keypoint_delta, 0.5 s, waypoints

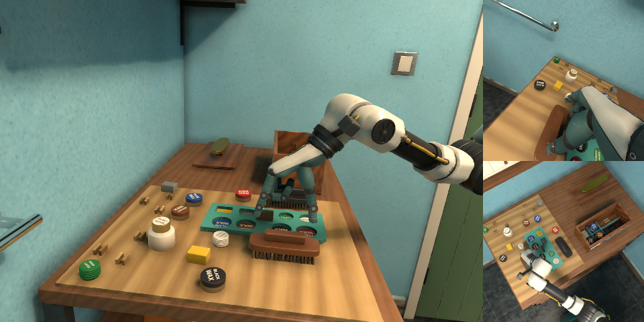R 96 291 559, -3 97 -26, -99 0 12, 63, tips 15 -6 124, 15 100 126, 6 44 74, -10 40 66, -21 39 60. Base. Camera 395, 2 32 95, 100 -5 0

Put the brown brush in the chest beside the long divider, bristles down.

R502514501498499503507500500t500500500i500500500m500500500r500500500l500500500 B500500500
